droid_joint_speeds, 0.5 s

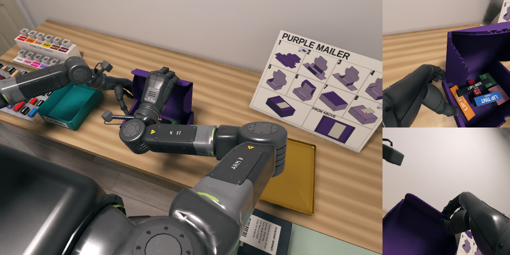R joints 65 20 -106 110 -35 -97 103, 491 -4 226, 85 2 -52, 52 2 85, 4, tips 16 35 124, 21 54 125, 5 54 124, -12 54 122, -27 57 109. L joints 39 42 -55 90 66 -49 44, 482 125 66, -24 -57 -79, -97 8 24, 85, tips 15 3 125, 21 -96 125, 4 -96 125, -12 -97 122, -27 -96 107. Torso joints 375. Base. Camera 9 -253 754, 54 18 -83, 33 -94 2

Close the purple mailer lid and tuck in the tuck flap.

[0.10, 0.13, 0.39, 0.33, 0.83, 0.21, -0.17, 0.67, -0.001, -0.015, 0.002, 0.000, 0.016, 0.001, -0.002, 0.021, 0.004, 0.000, 0.020, 0.000, -0.002, 0.022, 0.001, 0.00, 0.00, 0.00, 0.00, 0.00, 0.00, 0.00, 0.28, 0.000, 0.000, 0.000, 0.000, 0.000, 0.000, 0.000, 0.000, 0.000, 0.000, 0.000, 0.000, 0.000, 0.000, 0.000, -0.001, 0.000, 0.000, 0.000]
